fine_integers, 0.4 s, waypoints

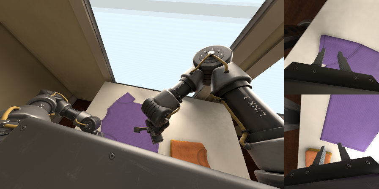R 259 -8 200, 0 0 -100, 86 52 0, 40. L 151 291 43, 0 0 -100, 85 52 0, 41. Base. Head 14 54. Camera 121 18 786, 56 14 -81, 25 -97 0
25909,-836,20041,-15434,-27327,52,3984,15100,29108,4297,-15371,-27373,-14,4052,0,0,0,2492,9499

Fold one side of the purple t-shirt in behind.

22341,-4186,4676,-21625,-22855,-26,3984,13523,28652,2900,-15394,-27437,-114,4052,3,0,-2,2497,9499
